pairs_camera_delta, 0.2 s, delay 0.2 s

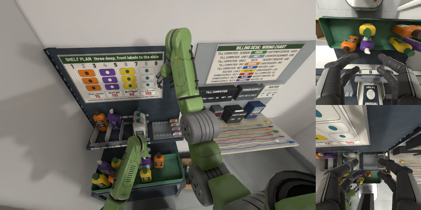R 48 -120 606, -10 44 89, 99 -2 13, 45, tips 18 -30 147, 18 30 146, -18 30 147, -18 -30 147. L -105 334 698, -3 60 80, -99 7 -9, 44, tips 19 30 147, 18 -30 147, -18 -30 147, -18 30 147. Base. Camera 1691, 0 -76 -65

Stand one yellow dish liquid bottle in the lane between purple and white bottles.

R: position x=+0 y=+0 z=+0 grip=-1 index index_x=+0 index_y=+0 index_z=+0 middle middle_x=+0 middle_y=+0 middle_z=+0 ring ring_x=+0 ring_y=+0 ring_z=+0 | L: position x=+11 y=+96 z=+26 rotation rx=+1.3 ry=+0.6 rz=+0.6 grip=-1 thumb thumb_x=+0 thumb_y=+0 thumb_z=+0 index index_x=+0 index_y=+0 index_z=+0 middle middle_x=+0 middle_y=+0 middle_z=+0 ring ring_x=+0 ring_y=+0 ring_z=+0 | base forward=+0 left=+0 turn_left=+0.0
